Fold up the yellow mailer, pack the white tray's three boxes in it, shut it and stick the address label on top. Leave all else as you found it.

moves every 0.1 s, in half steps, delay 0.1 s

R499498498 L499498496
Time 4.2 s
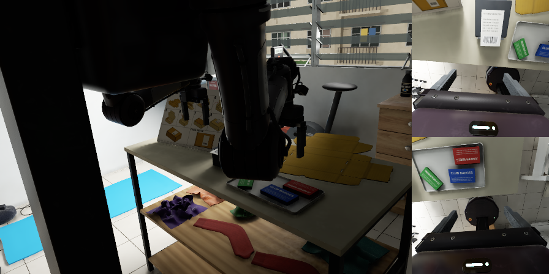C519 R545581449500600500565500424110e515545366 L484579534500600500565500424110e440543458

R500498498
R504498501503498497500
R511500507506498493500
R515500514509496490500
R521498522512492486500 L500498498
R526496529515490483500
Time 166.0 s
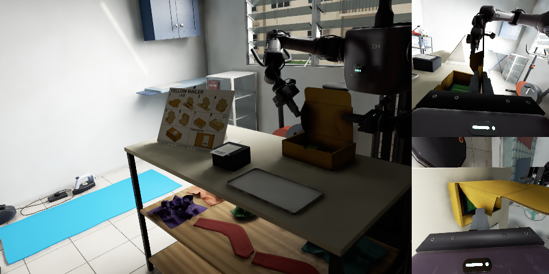C519 R592593572542577451550436441000e589517677 L627589546436500577576487564007e730538476

R501510504500508500500 L486508490510498484500e494514500
R495510497 L486510490511498482500e492510498
R491512494 L485512488511498482500e488508497
R492512492 L486512488511498482500
R493512494 L486514488510498484500
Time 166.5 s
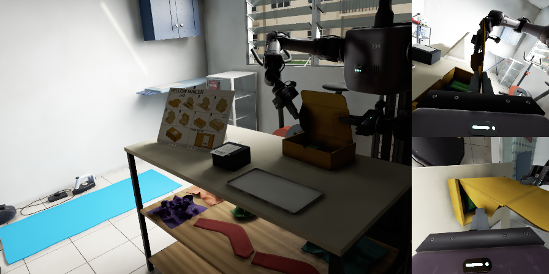C519 R590595572539576449546436439000e589519678 L623590543436500577573470561007e729540475

R493512494 L488514489510498484500
R493514494 L488516489510498484500
R494514492 L488516489510498484500
R496514493 L490516489511498482500
R495514495 L490518489511500482500
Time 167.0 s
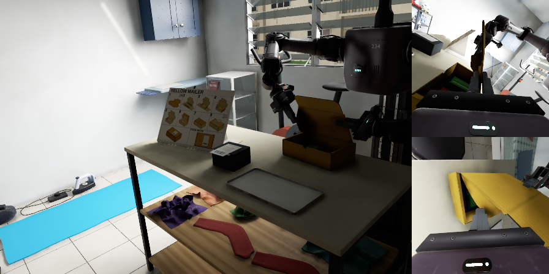C519 R588599570539576449546436439000e588520674 L619592540436501577567452556007e725541475

R495514495 L492518490510500484500
R492510500 L492518490510498484500
R474496529503500503500 L492520490510498484500
R455474555507500506500 L492520492511498482500
R455442538515500512500e510452501 L494520492509500482500
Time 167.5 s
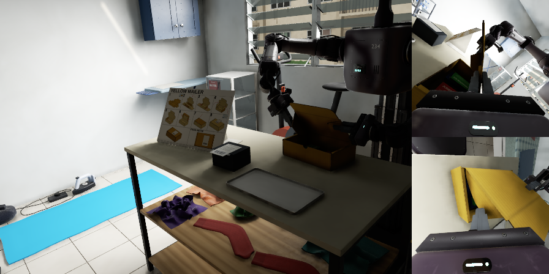C519 R582601573538578450547437438000e588519675 L616595538437501577558435549007e721544474

R466418504526500519500e503430457 L495520495508500484500
R475406477531500522500e503416433 L495520495508500484500
R486410466531500524500 L496520493508500484500
R511438449526500521500 L499516496504500491500
R538470431521500516500
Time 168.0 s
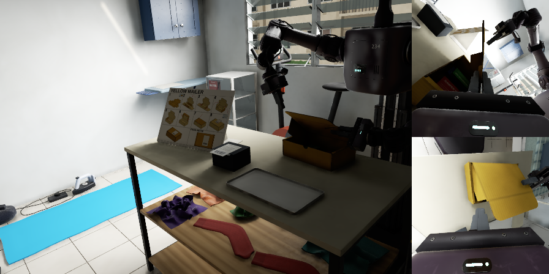C519 R574581572524592468556461427000e590502664 L613599536437502577548423542007e719545474

R553492421517500513500
R556500417515500512500
R560506418512500509500
R561510421509500506500
R561516421e523502409
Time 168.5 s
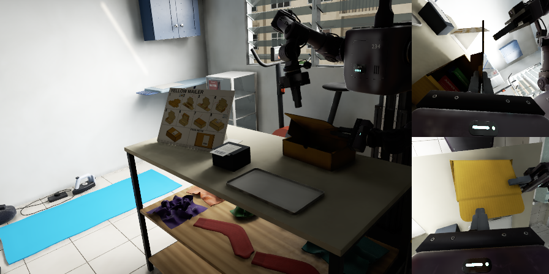C519 R588578551512598484559480422000e592495636 L613599536437502577547422541007e718546474

R557518428
R535512459
R511502488
hold
hold
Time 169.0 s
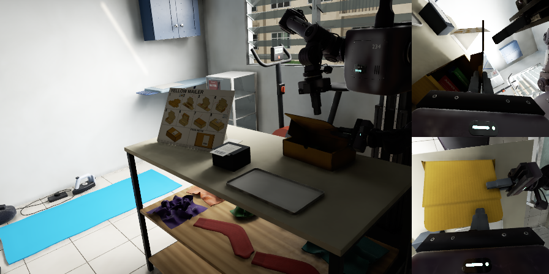C519 R599582536510599486559483421000e596496620 L613599535437502577547422541007e719546474

hold
hold
R499500504
R499498506
hold
hold
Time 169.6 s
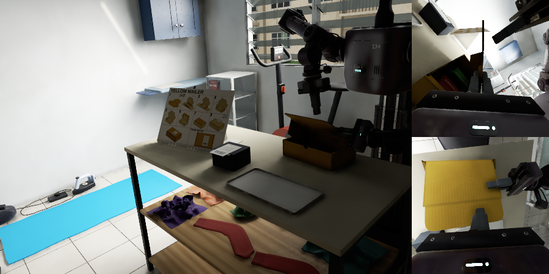C519 R599582536511598486560482422000e596496621 L613599535437502577547422541007e719546474

hold
R494510499500502500500
R488520497
R487524495500502500500 L503506503
R485522492
R482522489
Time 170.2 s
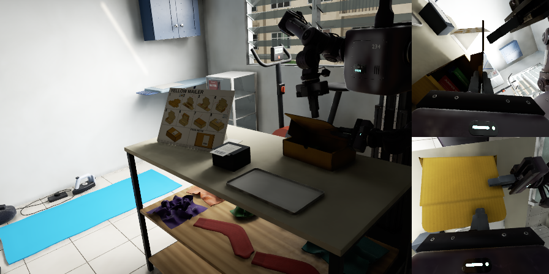C519 R596585535511598486559482421000e596498619 L613599535437502577547422541007e719546474

R478524488
R482528491 L505504503498502500500
R488534497 L505502505498502500500
R488536497 L505500505498504501500
R488536497
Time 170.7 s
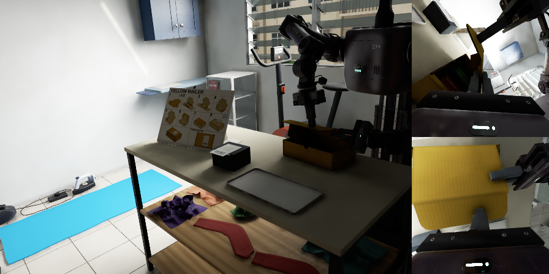C519 R593593532511598486559482421000e595504614 L613601535436504576544420541007e719546474

R493534502 L504496507499504504500
R502536509 L504494507499504504500
R507534514 L502494507499504504500
R513532516 L502496507500504502500
R515530516 L501498504502502500500
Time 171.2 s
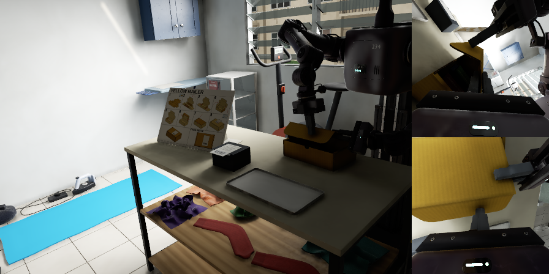C519 R593600532511598486558482421000e594507614 L613602535436504577542418540008e718546474

R515526516 L498498501502502500500
R517520515 L495506497501498496500
R517514513 L493508496501498494500
R515510512 L493510496501498494500
R514508512 L495508497501498496500
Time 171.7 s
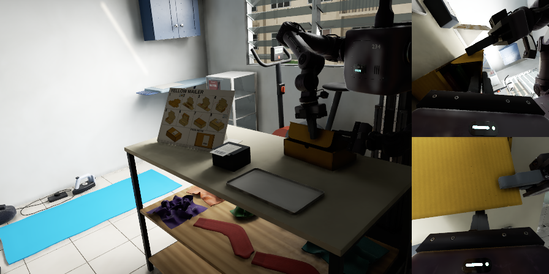C519 R596606534510598486558482421000e592509616 L613602535438504578539415535007e717547474

L497506497500498498500
L497504497
R505502505
hold
hold
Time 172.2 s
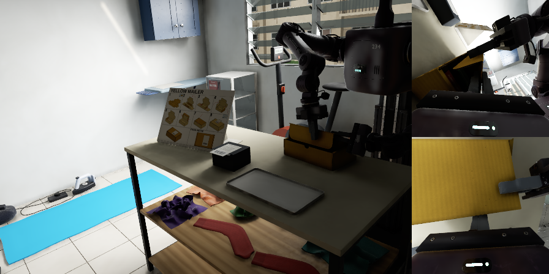C519 R597607535510598485558482421000e592510616 L612603535438503579537413532007e716548474

R504502507500502500500 L497506497499498498500e488498499
R504506507500504500500 L495510497501498494500
R502510507 L493516494502498490500
R501512504 L493518494505498487500
R501510502 L494520492505496487500
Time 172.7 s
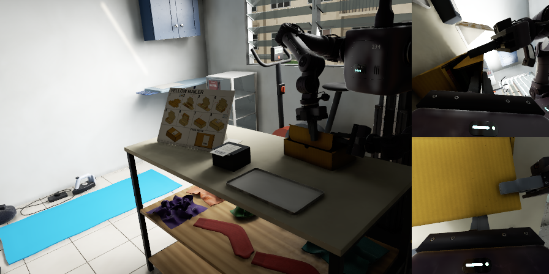C519 R596608535509598485557482419000e591511616 L612604535439503579533410529007e715548474

R502506500 L494520492503496488500
R502506500 L496518493502496490500
R499506504 L495516495502496492500
R480502515 L497512495499496496500
R457498530
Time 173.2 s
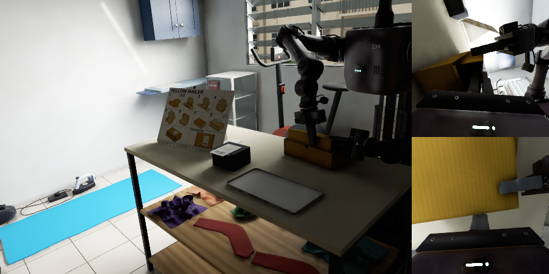C519 R595611535509598485557483419000e591512615 L611608534439504579523405522007e713550475

R451498547e488492532
R461502558
R476510556
R487516544
R496518524
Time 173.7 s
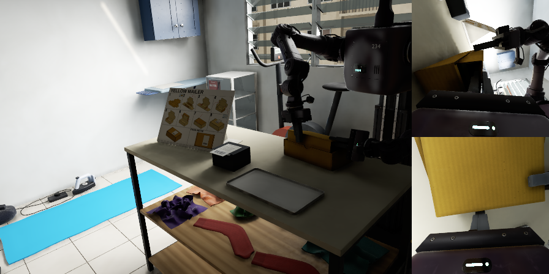C519 R584612547510598485557482420000e588511625 L611608534439504579522405522007e713550475

R500518508
R503518505
R503520505
R503522505502500499500
hold
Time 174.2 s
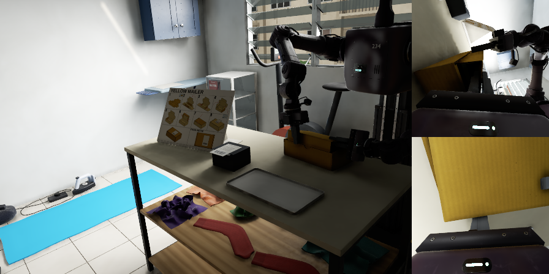C519 R584615549509598485557482420000e587513627 L611608534439504579522405522007e713550475

hold
L498500501500500500500
hold
hold
hold
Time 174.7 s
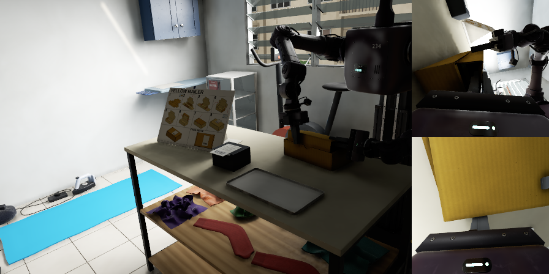C519 R584615549510598485557482420000e587513627 L611608534439504579522405521007e713550475

L500500502500500500500
hold
hold
hold
L500500502500500500510
L500500502500500500507
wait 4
L500498502498500501504
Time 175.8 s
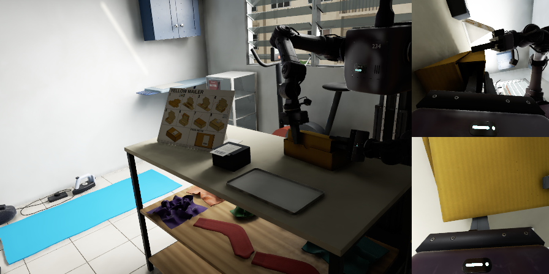C519 R583615549510598485557482420000e587513627 L611608534439504579522405521014e713550475

L504498501494502500500
L509498498487504495506
L512500493473496483500
L512500486463486474504
L512502485456482470500
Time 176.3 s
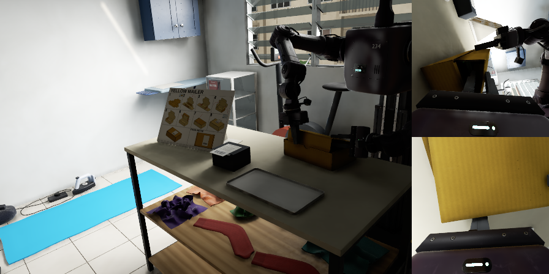C519 R583615549510598485557482420000e587513627 L612608532438521576513408536025e716545474

L512502486454482468507
L510504486454482468500
L510504486454482468512
L510504486456482468500
Re500510494 L510506484458482469511e456474493
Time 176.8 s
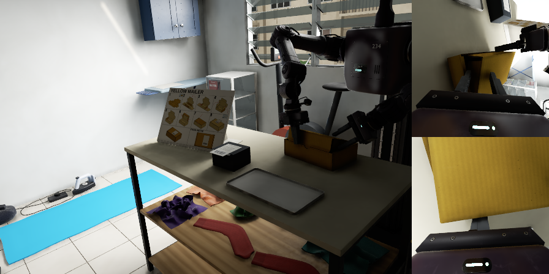C519 R584615549510598485557482420000e587513626 L616608528440566546479432571044e724536474

L507500489465486477500e446474493
R500518508e500508492 L504502491474490481500e450478496
R499506506e499508496 L501512494493494480500
R492490506 L499522498510498478500
R479468511 L498524500514500479500
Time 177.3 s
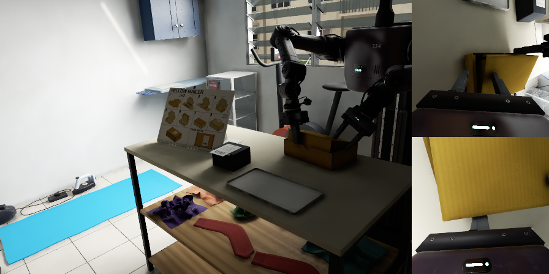C519 R583614549510598486557482420000e587513626 L617610525453585525460455580055e713530473

R468448513 L501524502514500479500
R465440516 L503524503514500479500
R469446517 L503524503513500481500
R483470512 L501518502510500486500
L501514502504500493500
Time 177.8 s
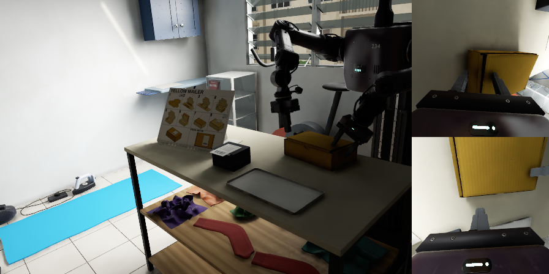C519 R575602552510598486557483420000e588506631 L617617525470588537451453574054e704530473

L501512502501498496500
R502500500 L501512502501498496500
L500508502500500498500
hold
hold
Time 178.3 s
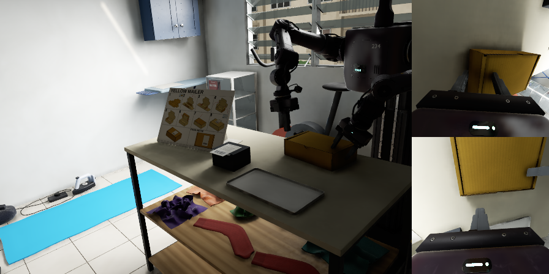C519 R575601552510599486557483420000e588506631 L617619525473588539450452572055e702531473

hold
hold
R522494518503532495500 L501476502
R543488534507564489500 L498448501500500500491
R550484539509572488500e492504539 L484426500505498505500
R552484540510572486500e496502534 L466422496512492511476
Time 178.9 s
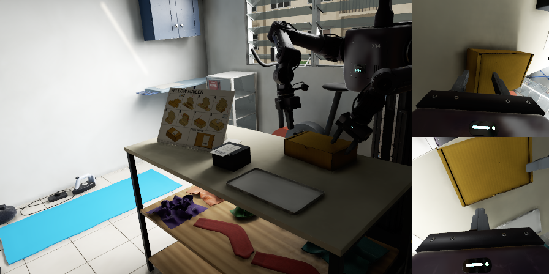C519 R580600556511598486528484406000e586507636 L616611525472587540450451572054e703530473

R551484536510572486500e493510535 L437426480524486518500e513494499
R549486535510574486500e493516535 L415434460535480525500e511506497
R549488535510574486500 L420446434536476528500e521520497
R549486535510572486500 L436456412534474529500e527522499
R551486536510572486500 L458462397528472528500e534522503
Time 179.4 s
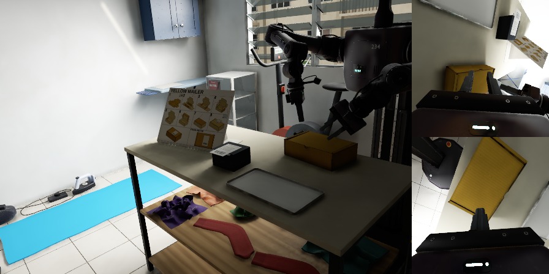C519 R594596566514598486459493409000e585509647 L597594513448566554452425546030e708530473

R553486536510574486500 L475470388525470525500
R552486538512572486500 L490480384519470521500
R545486534509568488500 L501486391514474518500
R528494521506542491500 L504492435508484510500
L502496482
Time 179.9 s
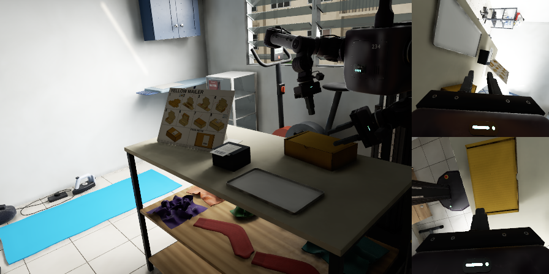C519 R607593575516598485412507453000e585513658 L593588482424544548461410519030e719535473

R499500504500502498500
L499500504500500500500
R501498502
hold
hold
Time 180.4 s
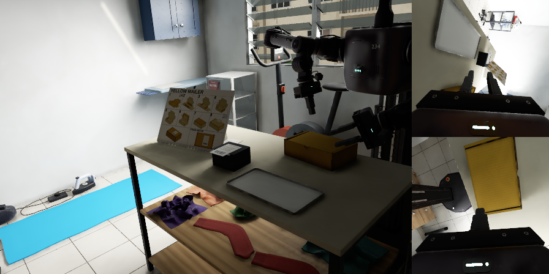C519 R607592575517597485411509455000e585514658 L593587482423543547461410518030e719536473

L501498504
L500498506
hold
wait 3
L500498502
L498496500500498502500
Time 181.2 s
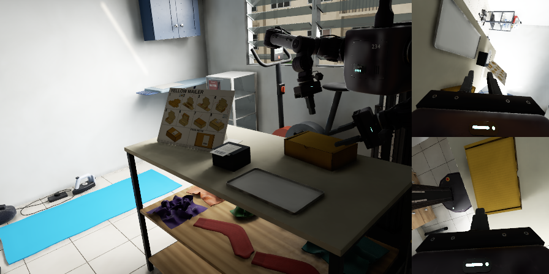C519 R607592575517597485411509455000e585514658 L593587482423543547461410518030e719536473

L497494497
L495492495499500504500
L494492492499500504500e490516499
L492492490501498504500e493520502
L493492486500496506500e494518500
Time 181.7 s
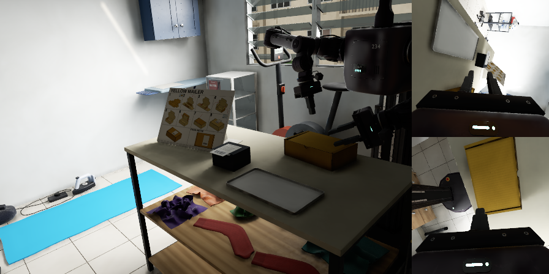C519 R607592575517597485411509455000e585514658 L591586480422541547463409518030e719537473

L492488482498496508500e494520500
L496488476500496506500e492526500
L497488472500494506500e497526503
L500490467500492506500e499526504
L503492464502492509500e499526504
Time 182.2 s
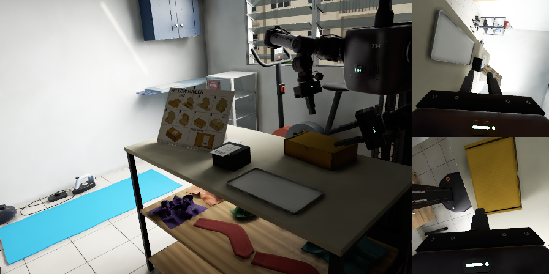C519 R607592575517597485411509455000e585514658 L589584474417536543468407516030e719543474

L506494458502492509500e500530506
L512494453502490509500e501530504
L518496447502488507500e506530508
L525498442502486507500e508530508
L531502442502486507500e510530509
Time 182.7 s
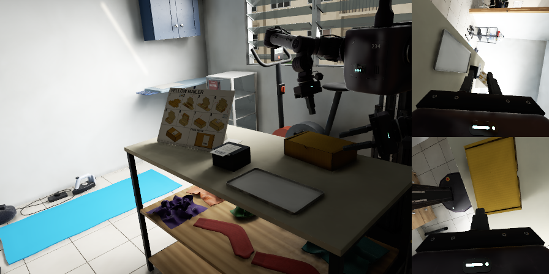C519 R607592575517597485411509455000e585514658 L592583460411529536474404512030e721550476

L537504437500484506500e512528509
L543506435501484504500e514528512
L550506434503484505500e514526512
L554508435503482505500e517524513
L559510439501482502500e519520513
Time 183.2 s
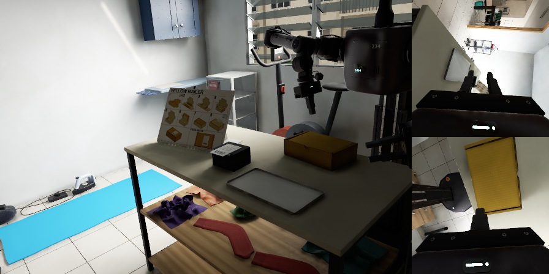C519 R607592575517597485411509455000e585514658 L603585442406523523477403506030e727557479

L562508441500484502500e517518513
L561508445500484502500e516516510
L560508451501486502500e516512510
L558508457501486502500e516510508
L555506460500488500500e514506510
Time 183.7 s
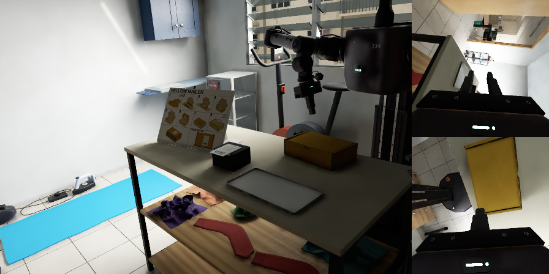C519 R607592575517597485411509455000e585514658 L619588425403521509479402501030e733562482

L550504467500490500500e509506506
L541502475500490500500
L534502482498492500500
L526500488498494500500
L516498494
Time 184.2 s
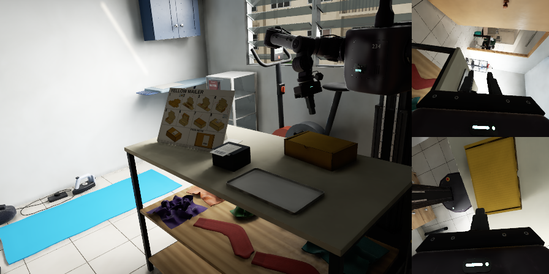C519 R607592575517597485411509455000e585514658 L632590416402521499479402499030e738563485

L508498500
hold
hold
hold
B500500497
B500500489
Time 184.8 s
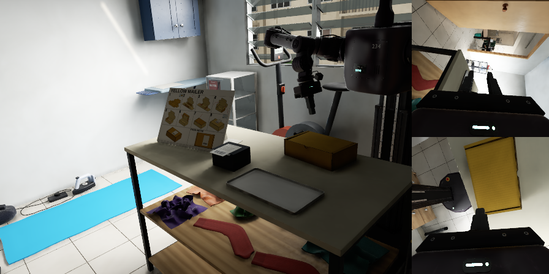C519 R607592575517597485411509455000e585514658 L634590414402521497479402499030e739563485

B499500478
B499500468
B499500458
B499501449
B499501441
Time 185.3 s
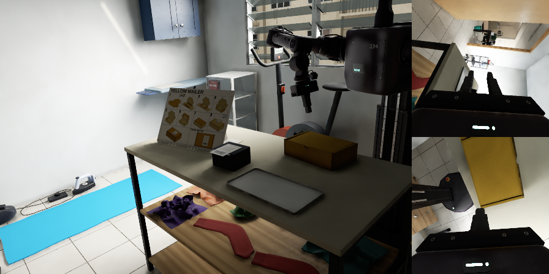C519 R605592584515597484407509464000e591514669 L616590421403521507479402501030e727563482

B499501435
B498500430
B498500426
L503496505 B498501424
B498501423
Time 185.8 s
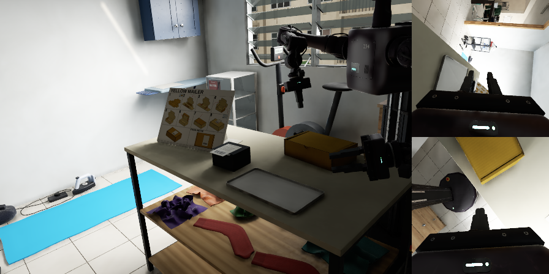C519 R603592609511597480401509489000e611514695 L573590448408521532480402507030e696563479

B498501424
B498501427
B499501430
B499500436
B499500443
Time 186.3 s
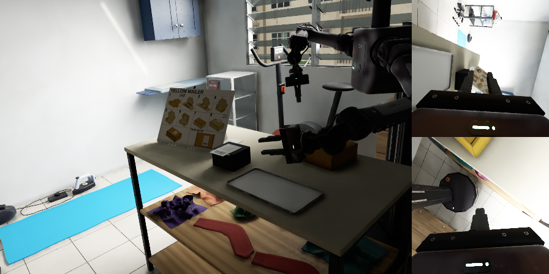C519 R610592636505597478402509518000e642514716 L534590491420521557483402512030e660563485

B499500451
B499500460
B499500469
B499501480
B500501491
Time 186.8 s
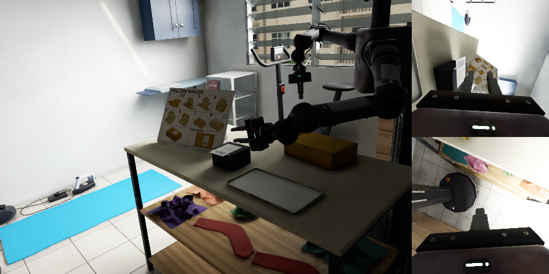C519 R617592652500597477407509536000e664514725 L517590524432521570485402515030e639563495

hold
hold
hold
hold
hold
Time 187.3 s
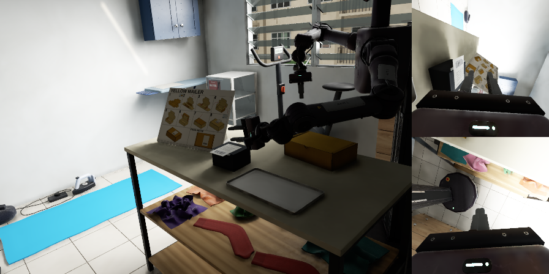C519 R617592652500597478407509536000e664514725 L516590525433521571485402515030e638563495

hold
hold
L499538504
L494580509
L489596512500498500500
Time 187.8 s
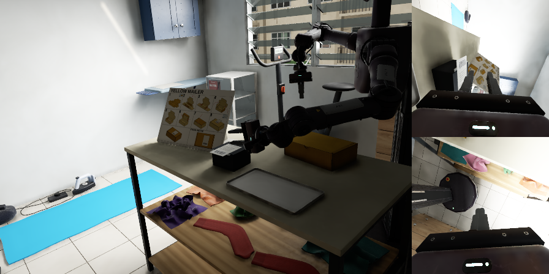C519 R618592653500597478407509536000e664514725 L515599526433521571485402515030e636565497

L486586513500498502497
L480558522
L473526532500498500500
L469508540
L470502538
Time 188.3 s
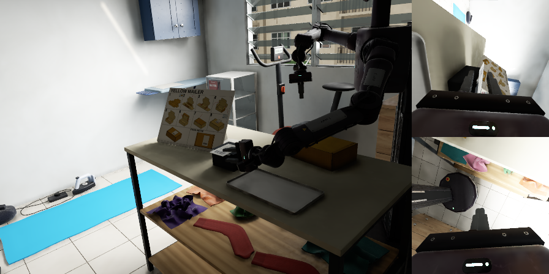C519 R618592653500597478407509536000e665514725 L508613531432521570486402515028e628570504

L482498522500500500497
hold
L506498501
L506496501500500500476
hold
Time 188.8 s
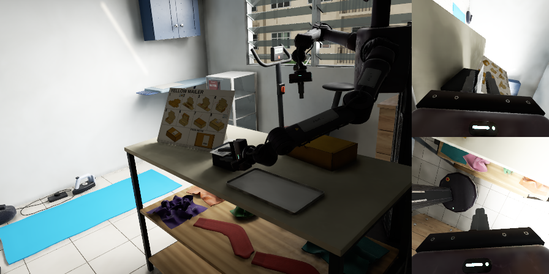C519 R618592652500597478407509536000e664514725 L505614535432521570486402515017e623570508

hold
hold
hold
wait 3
L503494503
hold
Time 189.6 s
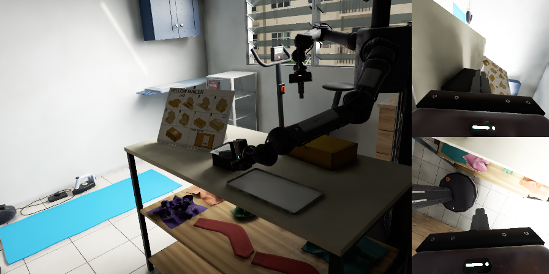C519 R618592653500597478407509536000e665514725 L505614535432521570485402515000e623570508

hold
hold
L503470503
L503442503
L507422506
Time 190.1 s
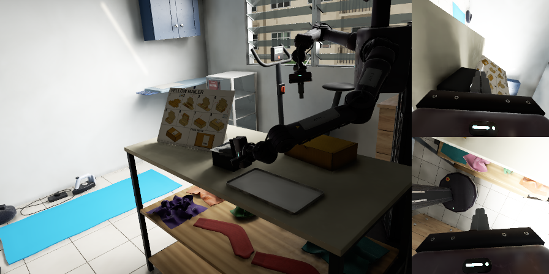C519 R618592653500597478407509536000e665514725 L505608535432521570486402515000e625569506

L516422517500504500500
L542444548500514500500e525488475
L568474581498524500500
L581492595498528500500
L581496595500528500500
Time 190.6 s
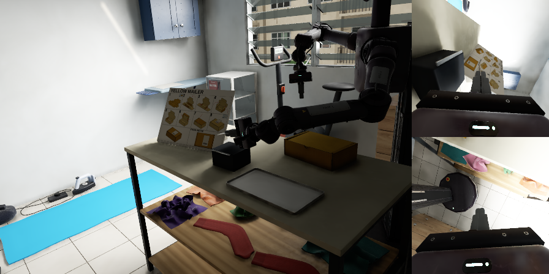C519 R618592653500597478407509536000e665514725 L515596548441522578487402518000e632567500

L581498595500528500500
L579498594500528500500
L579498594498530500500
L582498593498530501500e500498498
L582498591500528500500e498500500
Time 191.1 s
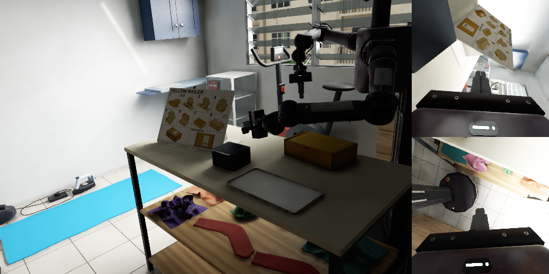C519 R618592653500597478407509536000e664514725 L536596574464523591492403522000e637569499

L582498591500528500500
L580496592498528500500
L580498590498528500500
L580498590498528500500
L580498590498528500500
